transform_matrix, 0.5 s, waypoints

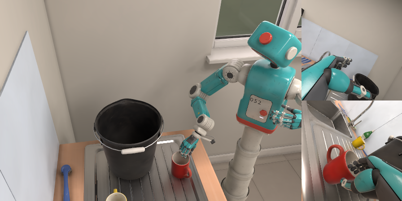R 318 -187 989, 17 -4 -98, 95 -25 17, 25, tips 10 15 82, 14 49 83, 3 50 83, -8 50 80, -19 51 72. L 324 93 1392, -18 -98 -4, -96 19 -19, 63, tips 10 8 81, 14 -69 82, 3 -70 83, -8 -70 80, -19 -69 68. Camera 1089 144 1938, -65 -45 -62, -58 82 1
right matrix: 0.255 0.952 0.169 0.318 0.967 -0.251 -0.044 -0.187 0.000 0.175 -0.985 0.989; gripper: 0.025; thumb: 0.010 0.015 0.082; index: 0.014 0.049 0.083; middle: 0.003 0.050 0.083; ring: -0.008 0.050 0.080; little: -0.019 0.051 0.072
left matrix: -0.196 -0.964 -0.181 0.324 -0.005 0.185 -0.983 0.093 0.981 -0.192 -0.041 1.392; gripper: 0.063; thumb: 0.010 0.008 0.081; index: 0.014 -0.069 0.082; middle: 0.003 -0.070 0.083; ring: -0.008 -0.070 0.080; little: -0.019 -0.069 0.068

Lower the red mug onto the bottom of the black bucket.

right matrix: 0.255 0.952 0.169 0.318 0.967 -0.251 -0.045 -0.187 0.000 0.175 -0.985 0.982; gripper: 0.026; thumb: 0.010 0.013 0.082; index: 0.014 0.049 0.082; middle: 0.003 0.049 0.083; ring: -0.008 0.049 0.080; little: -0.018 0.050 0.072
left matrix: -0.197 -0.964 -0.181 0.324 -0.005 0.186 -0.983 0.093 0.980 -0.193 -0.041 1.392
